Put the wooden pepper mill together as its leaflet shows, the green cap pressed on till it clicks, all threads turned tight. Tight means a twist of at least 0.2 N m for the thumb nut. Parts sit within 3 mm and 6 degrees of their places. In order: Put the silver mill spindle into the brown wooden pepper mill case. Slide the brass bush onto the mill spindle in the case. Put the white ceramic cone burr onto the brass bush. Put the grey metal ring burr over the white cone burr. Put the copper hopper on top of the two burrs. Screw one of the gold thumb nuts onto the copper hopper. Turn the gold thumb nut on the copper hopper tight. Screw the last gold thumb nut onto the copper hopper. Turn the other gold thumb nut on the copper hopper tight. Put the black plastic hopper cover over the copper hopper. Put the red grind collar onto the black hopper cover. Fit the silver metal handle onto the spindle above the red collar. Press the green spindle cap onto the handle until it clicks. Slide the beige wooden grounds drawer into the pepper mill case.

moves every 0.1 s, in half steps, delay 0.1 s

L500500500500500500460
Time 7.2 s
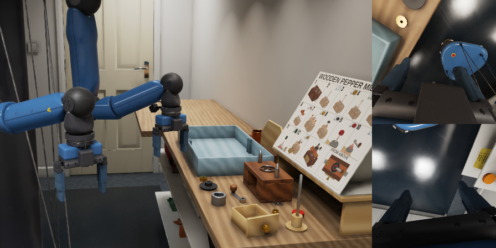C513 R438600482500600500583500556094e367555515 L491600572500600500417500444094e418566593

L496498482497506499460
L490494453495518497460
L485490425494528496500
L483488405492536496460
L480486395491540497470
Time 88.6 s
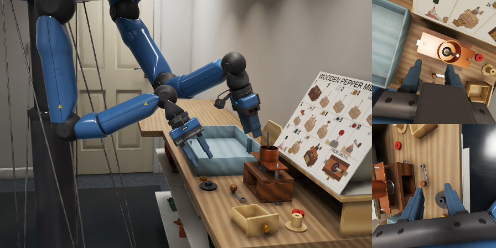C513 R518597542553581476416547474042e411574553 L556578559532594509537496407050e485549609

L481518599492456501500
L494514582491448499500
L508512580488442496500
L517512594484440491500
L520514609482440491500
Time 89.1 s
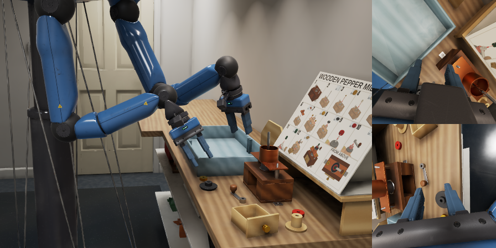C513 R517597542553581476416547474042e411574553 L552583585528595514575487435050e479560623

L520514616484440495500
L517514614484442497500
L517516613487442498500
L517514613487442498500
L517514613485442501500
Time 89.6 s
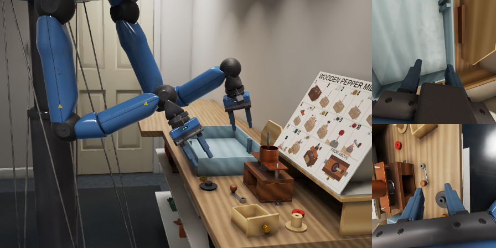C513 R517597542553581476416547474042e411574553 L557587616525596514597476490050e477565638

L517514613486442503500
L517516613489442504500
L517516613489442506500
L516514611487442506500
L514514611487442506500
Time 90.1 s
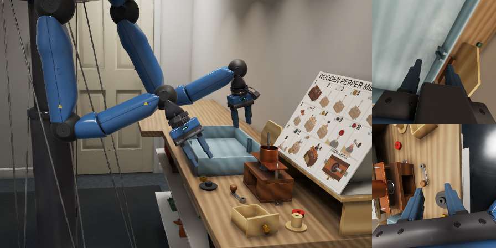C513 R517597542553581476416547474042e411574553 L562591647514598513587482546050e481565649

L514514611490440508500
L516514611491440510500
L516514611489442512500
L516512611491442510500
L518512610494440502500
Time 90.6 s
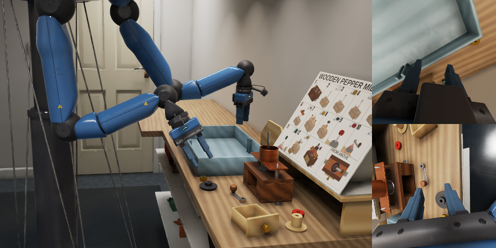C513 R517597542553581476416547474042e411574553 L566596678499600505548496588050e491559662

L516512598497440497500
L513510576498442494500
L511514558500454494500
L510526549501478496500
L506544538501494497500
